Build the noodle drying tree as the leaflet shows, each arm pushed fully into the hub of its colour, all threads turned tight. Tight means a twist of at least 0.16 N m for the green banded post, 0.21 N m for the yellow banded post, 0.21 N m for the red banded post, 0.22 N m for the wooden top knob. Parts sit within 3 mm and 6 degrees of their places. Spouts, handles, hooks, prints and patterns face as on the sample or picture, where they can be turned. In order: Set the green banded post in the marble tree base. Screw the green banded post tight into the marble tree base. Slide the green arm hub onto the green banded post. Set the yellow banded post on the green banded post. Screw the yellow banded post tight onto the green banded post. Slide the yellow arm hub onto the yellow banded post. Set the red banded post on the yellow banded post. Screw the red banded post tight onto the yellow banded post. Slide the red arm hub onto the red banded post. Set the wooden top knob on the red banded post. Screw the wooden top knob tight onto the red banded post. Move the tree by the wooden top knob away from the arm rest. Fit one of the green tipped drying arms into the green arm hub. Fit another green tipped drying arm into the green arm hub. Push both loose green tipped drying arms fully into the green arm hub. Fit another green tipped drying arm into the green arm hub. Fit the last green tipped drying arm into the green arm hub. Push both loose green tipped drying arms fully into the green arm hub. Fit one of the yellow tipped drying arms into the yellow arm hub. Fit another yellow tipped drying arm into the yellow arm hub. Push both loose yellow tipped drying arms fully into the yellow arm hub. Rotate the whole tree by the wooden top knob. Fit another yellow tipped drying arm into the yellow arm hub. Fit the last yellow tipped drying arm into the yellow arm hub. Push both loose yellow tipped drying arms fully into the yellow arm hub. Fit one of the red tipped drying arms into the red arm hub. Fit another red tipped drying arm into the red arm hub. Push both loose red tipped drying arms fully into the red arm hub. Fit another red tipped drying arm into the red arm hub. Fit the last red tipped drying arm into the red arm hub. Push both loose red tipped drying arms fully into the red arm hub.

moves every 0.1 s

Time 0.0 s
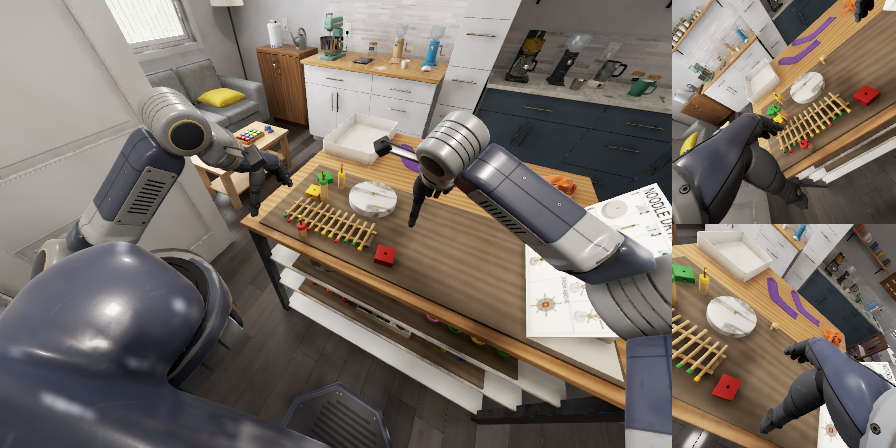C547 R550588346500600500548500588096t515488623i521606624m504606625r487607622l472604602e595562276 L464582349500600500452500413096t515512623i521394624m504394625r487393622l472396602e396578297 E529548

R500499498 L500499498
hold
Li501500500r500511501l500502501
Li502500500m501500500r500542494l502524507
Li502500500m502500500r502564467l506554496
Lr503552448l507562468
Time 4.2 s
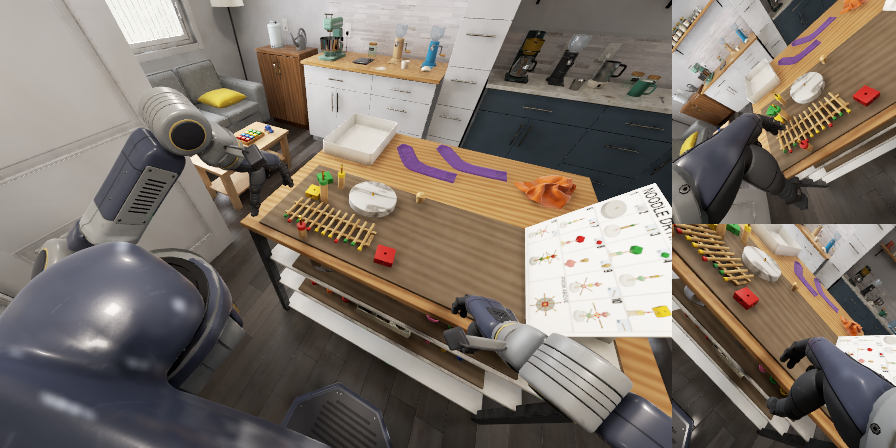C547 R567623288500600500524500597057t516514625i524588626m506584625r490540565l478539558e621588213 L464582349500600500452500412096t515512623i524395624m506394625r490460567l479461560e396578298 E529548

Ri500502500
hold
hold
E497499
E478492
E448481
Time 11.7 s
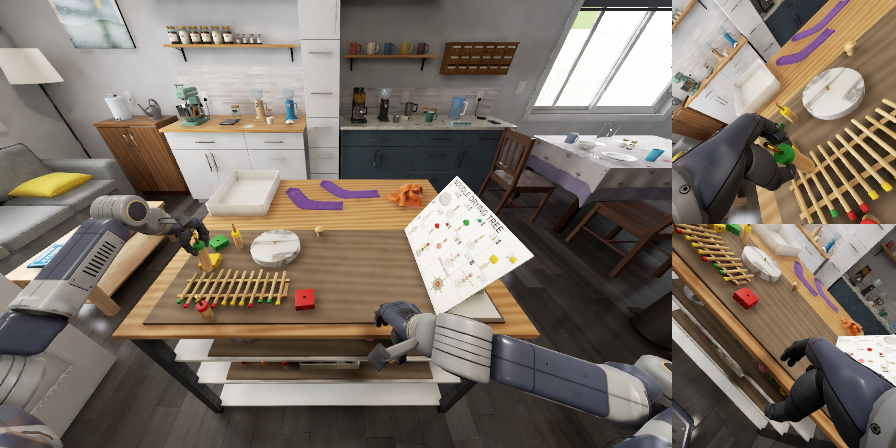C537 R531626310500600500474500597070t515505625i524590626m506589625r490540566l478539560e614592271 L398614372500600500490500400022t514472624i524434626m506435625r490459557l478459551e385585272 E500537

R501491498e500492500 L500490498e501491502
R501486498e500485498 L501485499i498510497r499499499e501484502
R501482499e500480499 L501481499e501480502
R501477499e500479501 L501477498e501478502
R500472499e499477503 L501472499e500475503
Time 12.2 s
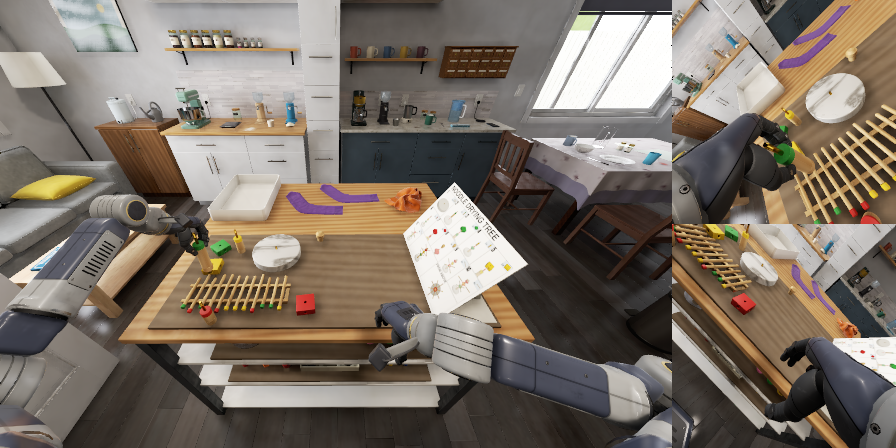C537 R531626310500600500474500597070t515505625i524590626m506589625r490540566l478539560e614592271 L398613372500600500490500400022t514472624i524434626m506436625r490457556l478458551e385585272 E500537

R500474499e499477503 L500472499e500475503
R501478499e500478501 L500476499e501478502
R501479499e500480500 L501479499e501479502
R500479499e500480500 L501478499e501479502
R500479498e500479500 L501478498e501479502
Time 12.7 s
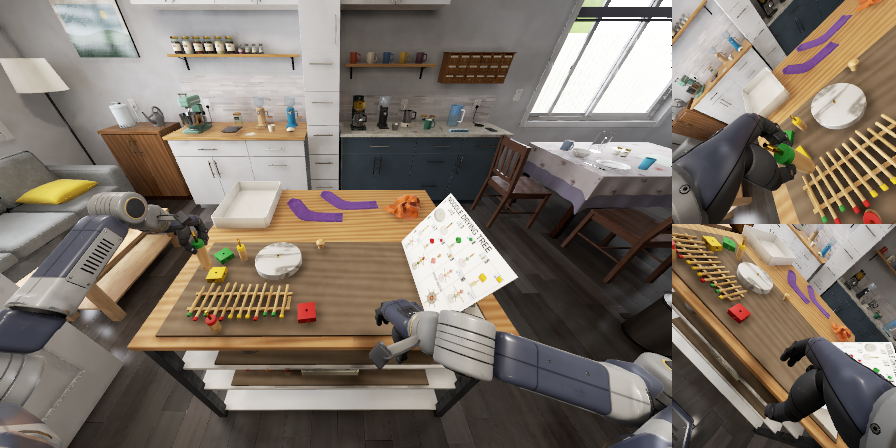C537 R531625310500600500474500597070t515505625i524590626m506589625r490540566l478539560e614591272 L398612372500600500490500400022t514472624i524434626m506436625r490457556l478458551e385584272 E500537

R501479498e500478500 L501478498e501478501
R501479499e500479500 L500478498e501478502
R500479499e500479500 L500478499e501478502
R500478499e500479500 L501478499e501478502
R501478499e500478500 L501477499e501478502
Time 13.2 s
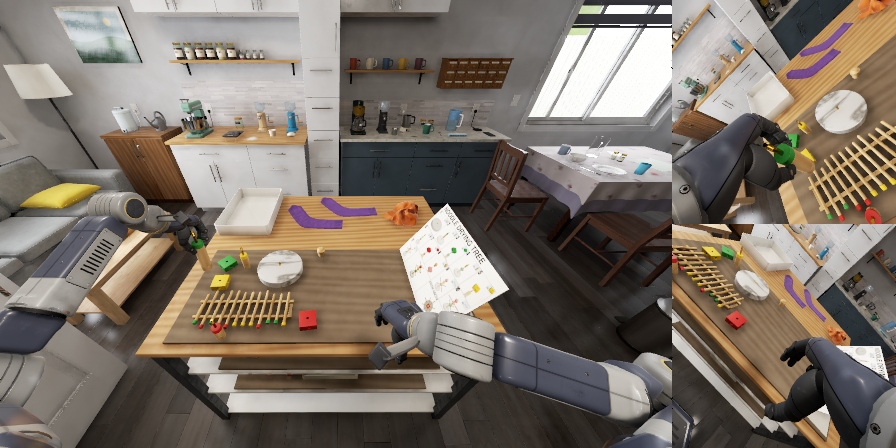C537 R531625310500600500474500597070t515505625i524590626m506589625r490540566l478539560e614591272 L398612372500600500490500400022t514472624i524434626m506436625r490457556l478458551e385584272 E500537

R501479499e500479500 L501478498e501478502
R501478499e500479500 L501477498e501478502
R501478498e500478500 L501477499e501478502
R501481498e501479499 L501480499e501479502
R500486499e501481497 L501485499e501482501
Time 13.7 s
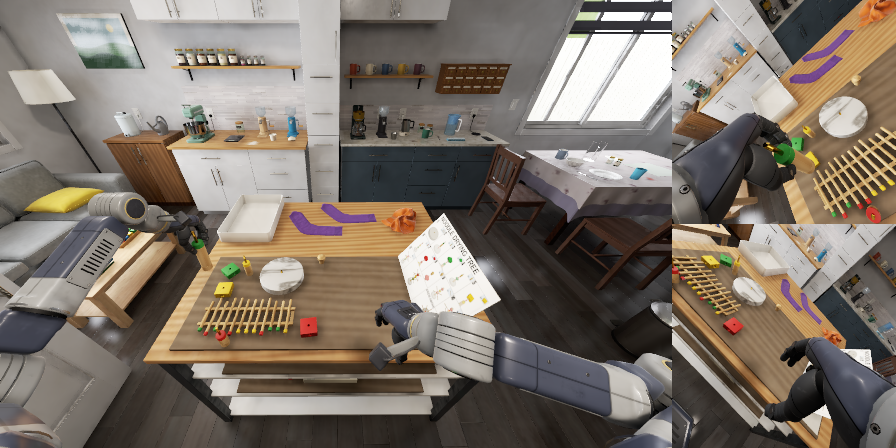C537 R531625310500600500474500597070t515505625i524590626m506589625r490540566l478539560e614591271 L398613372500600500490500400022t514472624i524434626m506436625r490457556l478458551e385584272 E500537

R500491499e500489498 L501491498e501489501
Re500496500
hold
R501499499
hold
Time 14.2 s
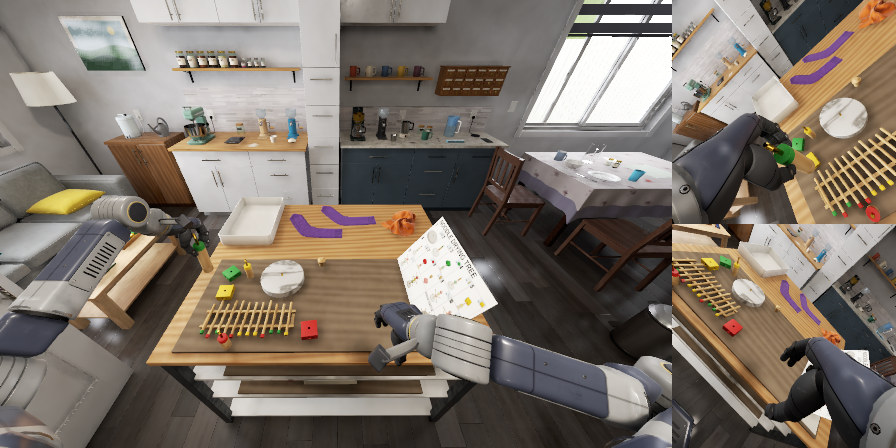C537 R531627310500600500474500597070t515505625i524590626m506589625r490540566l478539560e614592271 L398614372500600500490500400022t514472624i524434626m506436625r490457556l478458551e385585272 E500537

hold
B500501498
B503505491
L500498499 B507513478
B512521463
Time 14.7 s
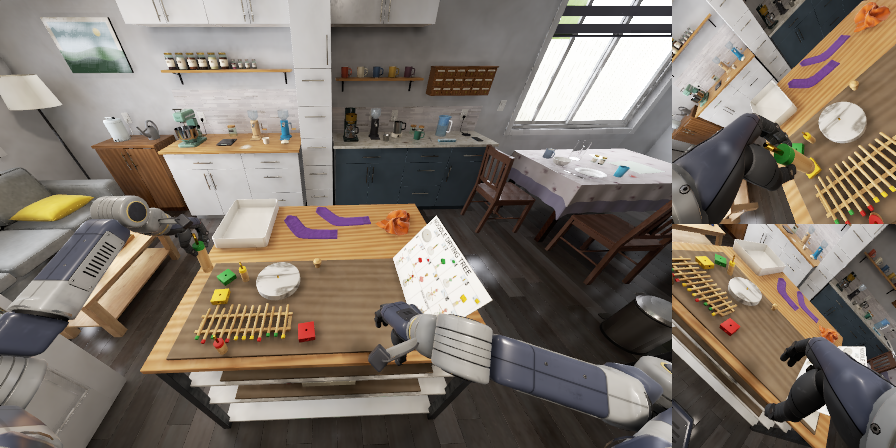C536 R531627311500600500474500597070t515505625i524590626m506589625r490540566l478539560e613592273 L397613372500600500490500400022t514472624i524434626m506436625r490457556l478458551e384585271 E500537

B516528451
B519534442
B522538434
B523539429
B524540428
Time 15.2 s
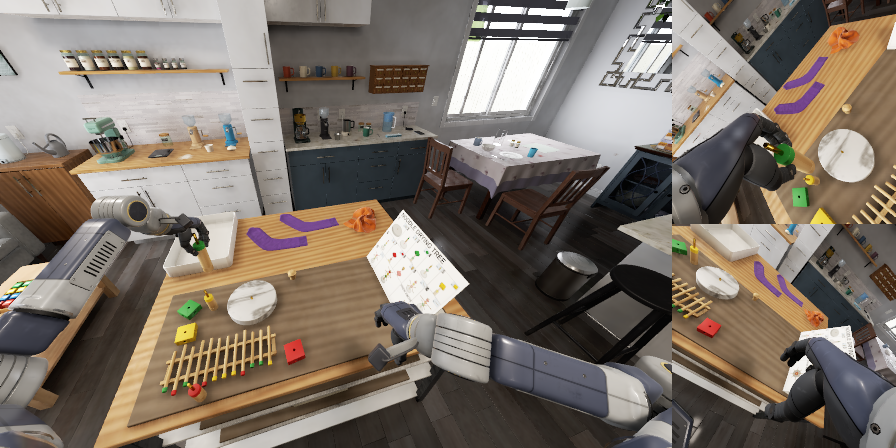C537 R531627310500600500474500597070t515505625i524590626m506589625r490540566l478539560e616592273 L398614372500600500490500400022t514472624i524434626m506436625r490457556l478458551e387585268 E500537

B523539430
B522537433
B520533440
B517528450
B512522462
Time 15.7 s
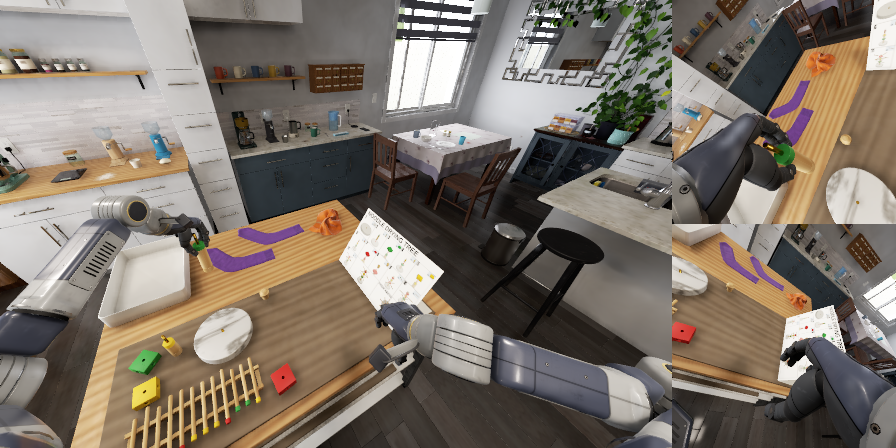C537 R532627310500600500474500597070t515505625i524590626m506589625r490540566l478539560e616592271 L398614372500600500490500400022t514472624i524434626m506436625r490457556l478458551e386585269 E500537

Lt502486497i499510497m501504499 B507515474
B503507488
hold
hold
hold
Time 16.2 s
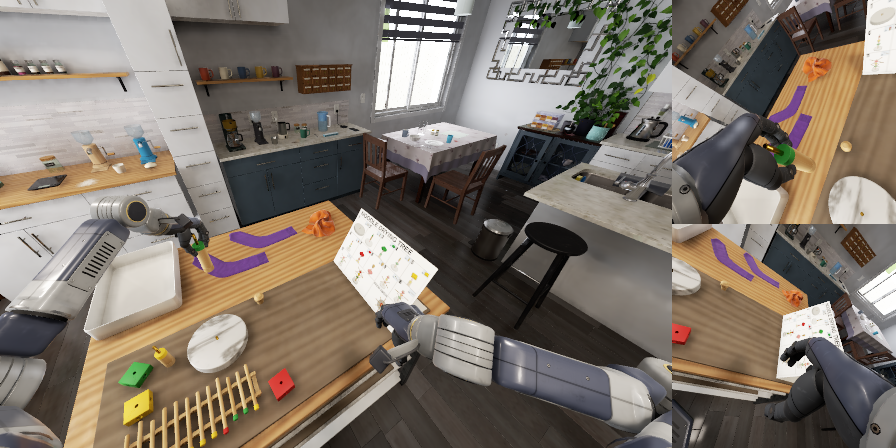C537 R531627310500600500474500597070t515505625i524590626m506589625r490540566l478539560e615592270 L398614372500600500490500400023t514472624i524435626m507435625r490457556l478458551e385585272 E500537

hold
hold
hold
hold
hold
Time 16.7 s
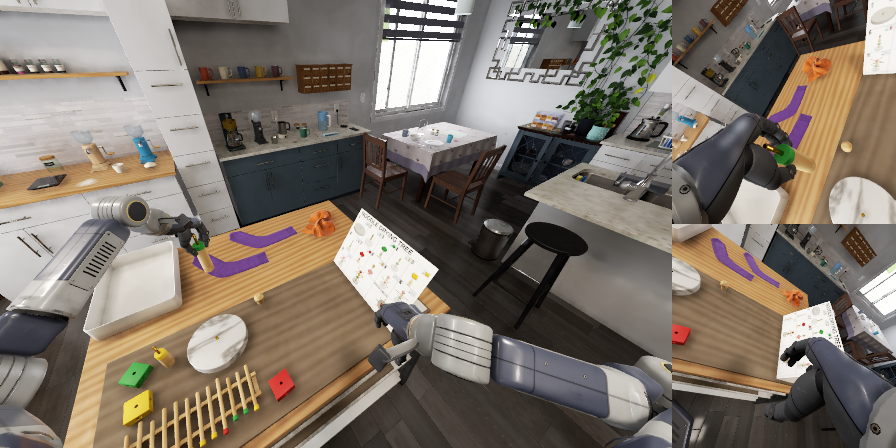C537 R531627310500600500474500597070t515505625i524590626m506589625r490540566l478539560e615592270 L398614372500600500490500400023t514472625i524435626m507435625r490457556l478458551e385585272 E500537

hold
L502503496500493500500
L501508493500484500500
L500513490500476500500
L501517488500470500500
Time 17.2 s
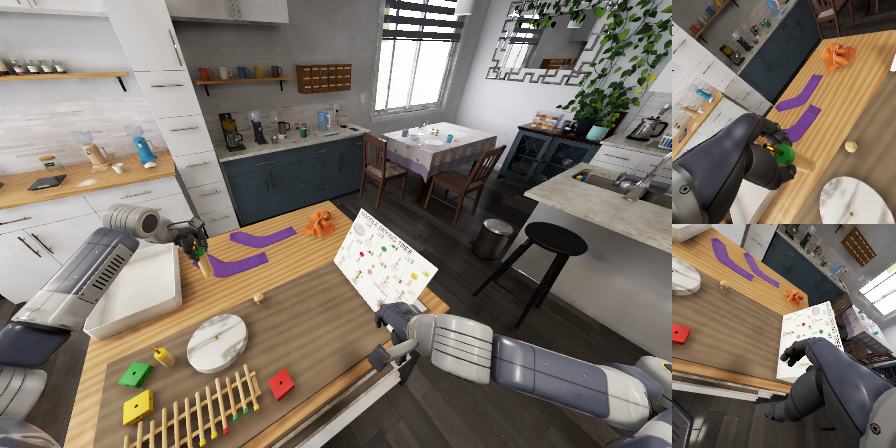C537 R531627310500600500474500597070t515505625i524590626m506589625r490540566l478539560e614592271 L397618370500600500512500401023t514472625i524435626m507435625r490457556l478458551e385588269 E500537

L501518487500467501500
L501518487500466501500t503486496i498510497e506509503
L501518487500466500500e507508507
L501518487500467500500e510510510
L501519487500467500500e513511513
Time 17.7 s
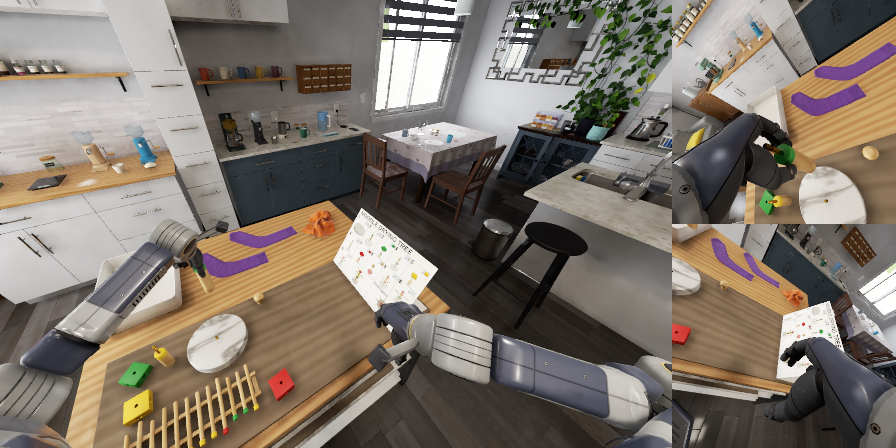C537 R531627310500600500474500597070t515505625i524590626m506589625r490540566l478539560e614592271 L397629362500600500573500432023t515473624i524435626m507435625r490457556l478458551e388594271 E500537

L501519487500466500500e515510515
L501519487500466500500e516509517
L501518487500466500500e517508517
L500518487500466500500e518508517
L500519487500466501500e519508517
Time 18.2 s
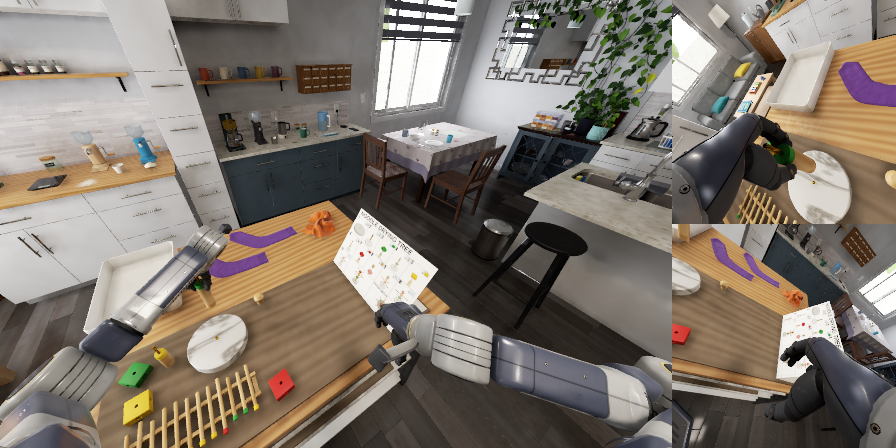C537 R531627310500600500474500597070t515505625i524590626m506589625r490540566l478539560e614592271 L397641356500600500599500490023t515473624i524435626m507436625r490457556l478458551e397600278 E500537

L501519487500467501500e519507517
L501518487500467500500e519506516
L500519487500466500500e520505515
L500519487500466500500e519503514
L500518487500467500500
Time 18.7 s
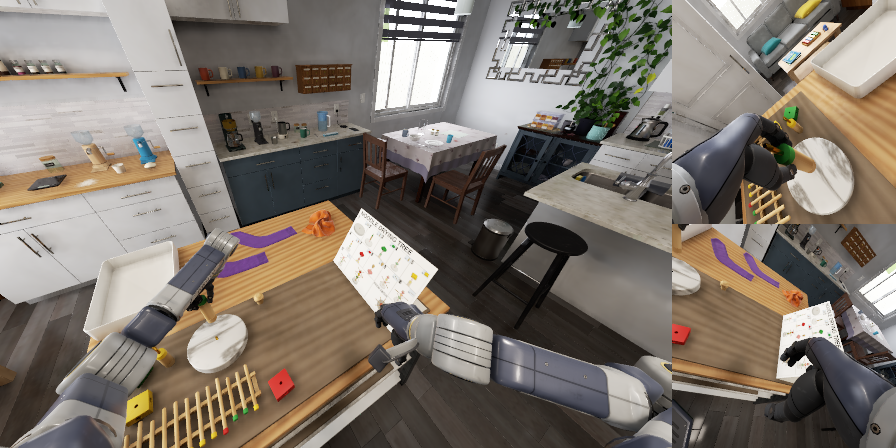C537 R531627310500600500474500597070t515505625i524590626m506589625r490540566l478539560e614592271 L397652349499600500586501552023t515473624i524435626m507436625r490457556l478458551e407603286 E500537

L500518486500467500500
L500518487500468500500
L500518488500470500500
L500517491501479500500
L501515495501489500500
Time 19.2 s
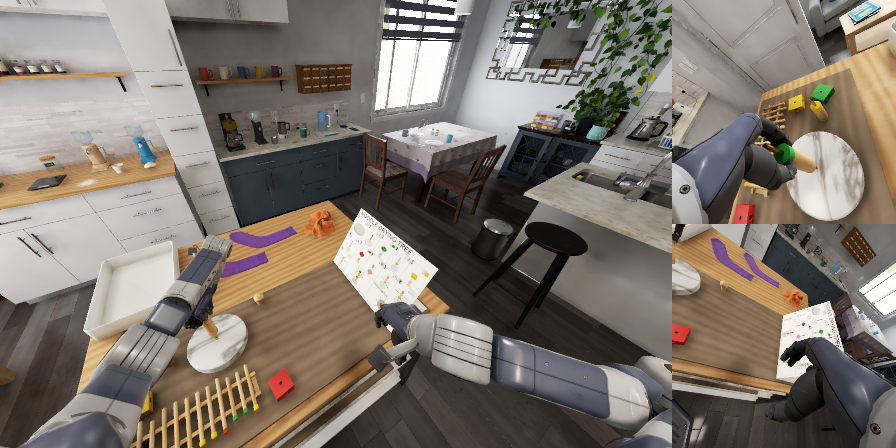C537 R531627310500600500474500597070t515505625i524590626m506589625r490540566l478539560e614592270 L397662344500600500549500587023t515473624i524435626m507435625r490457556l478458551e414604291 E500537

L501509497500496500500
L500502498500499500500
hold
hold
hold
hold
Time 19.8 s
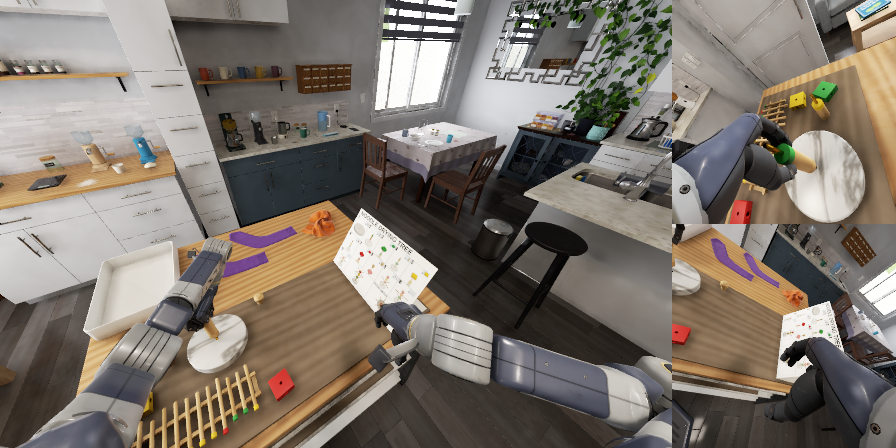C537 R531627310500600500474500597070t515505625i524590626m506589625r490540566l478539560e614592271 L397664343500600500548500588023t515473624i524435626m507435625r490457556l478458551e415605291 E500537

L501504499501500501500
L502510498501500502500
L502512497501501502500
L501510498
L501509499
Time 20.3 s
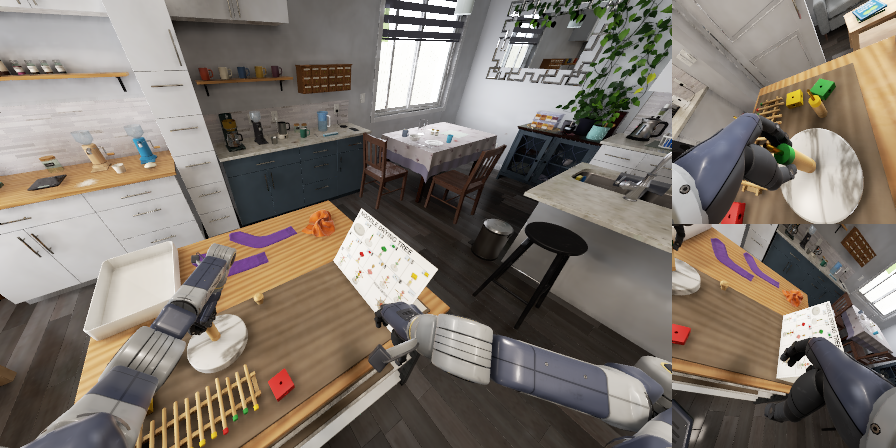C537 R531627310500600500474500597070t515505625i524590626m506589625r490540566l478539560e614592271 L398669343497600501548500588023t515473624i524435626m507436625r490457556l478458551e417606291 E500537

L501508499
hold
L500500498
hold
hold
L500500499500512500500
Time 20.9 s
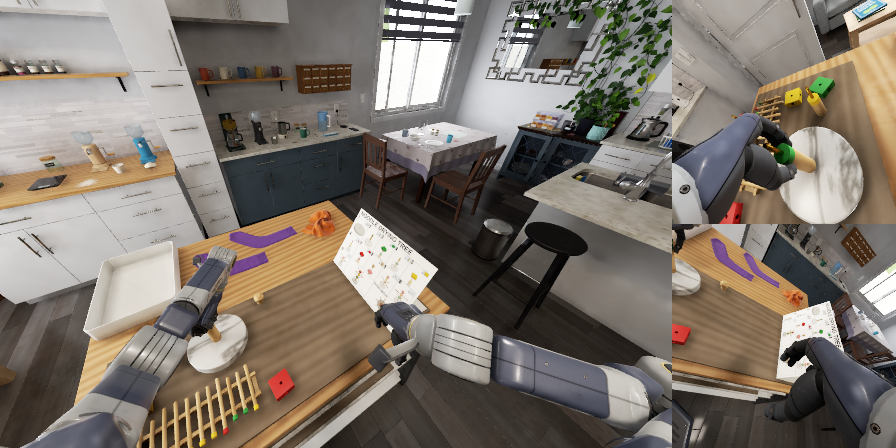C537 R531627310500600500474500597070t515505625i524590626m506589625r490540566l478539560e614592271 L398671343497600501548500588023t515472624i524434626m507435625r490457556l478458551e417606291 E500537

L500500499500526500500e488511482
L499499499501539500500
L499500499501549500500
L499500499500553501500e476513458
L499500499500553501500
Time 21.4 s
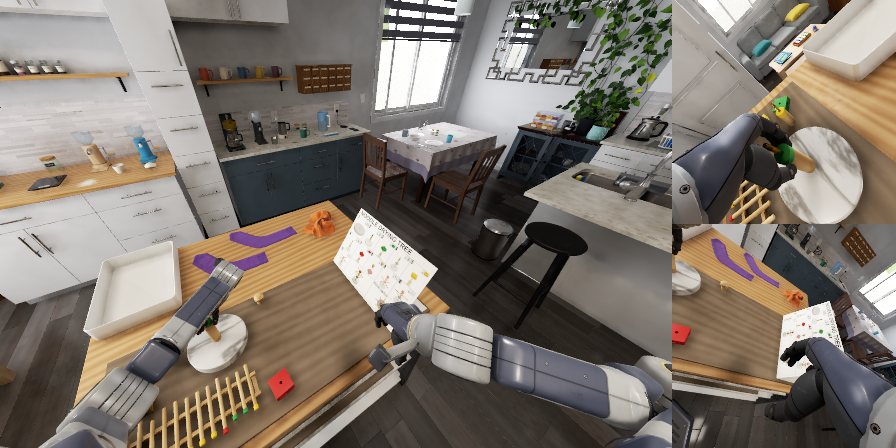C536 R531626310500600500474500597070t515505625i524590626m506589625r490540566l478539560e614592271 L397671343498600503595501530023t515472624i524434626m507435625r490457556l478458551e407614274 E500537

L499500499500553500500e475504454
L499500500500553500500
L500500500500553500500e475492455
L500500500500553500500
L501500500500554500500e471475468
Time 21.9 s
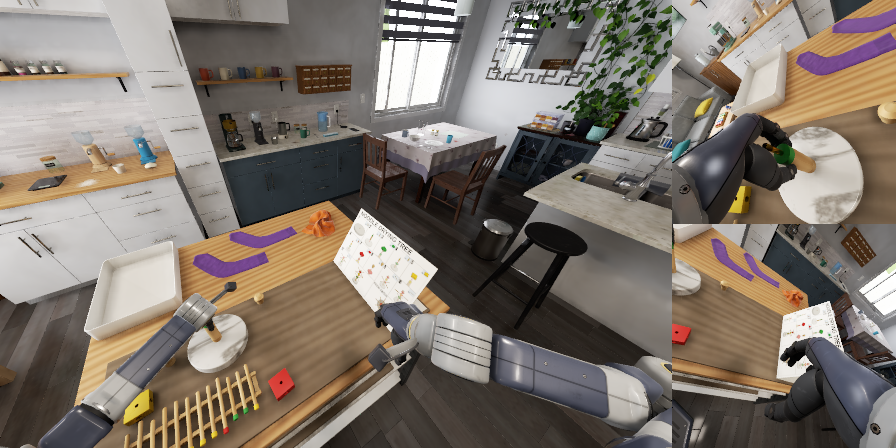C536 R531627310500600500474500597070t515505625i524590626m506589625r490540566l478539560e614592271 L397671344501600502576501435023t515473624i524435625m507436625r490457556l478458551e394613249 E500537

L501500500500552500500
L502500500501542499500e473462493
L502500500501532499500
L502500500500528500500
L502500500500526500500e487468514
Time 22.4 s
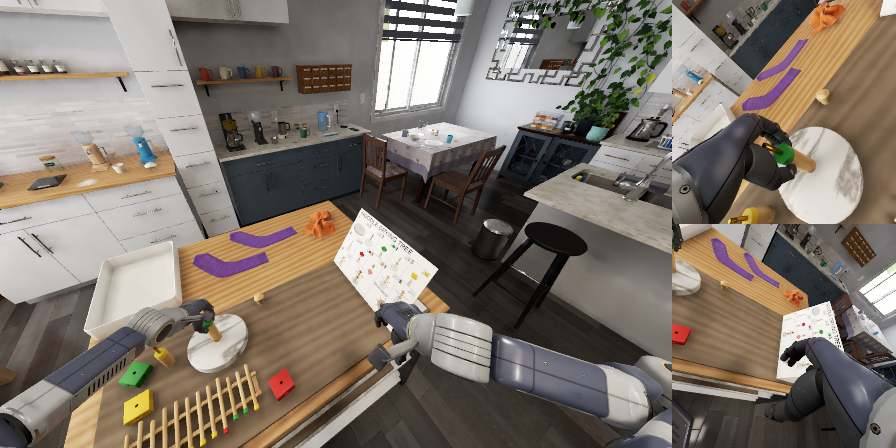C536 R531627310500600500474500597070t515505625i524590626m506589625r490540566l478539560e615592271 L397671344502600501511501401023t515472624i524434625m507435625r490457556l478458551e380592246 E500537

L502500500500525500500e494481511
L501500500500524500500
L501500500500523500500
L502500500500523500500
L502500500500527500500t500487497e513529505
